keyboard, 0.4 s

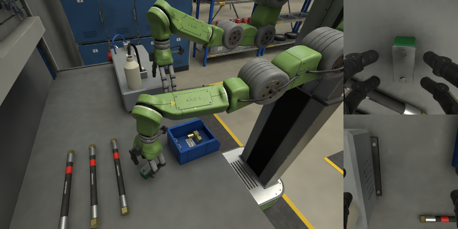R -39 389 650, 0 100 0, 39 0 -92, 126, tips 18 -74 147, 18 74 147, -18 74 147, -18 -74 147. L -93 542 338, -12 99 -2, 77 8 -64, 53, tips 18 34 146, 18 -35 147, -18 -35 146, -18 34 147. Camera 592, 0 67 75, 100 1 0

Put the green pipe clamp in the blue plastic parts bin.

L> f18 s1 l1 x14 thumb 0 -6 0 index 0 6 0 middle 0 6 0 ring 0 -6 0
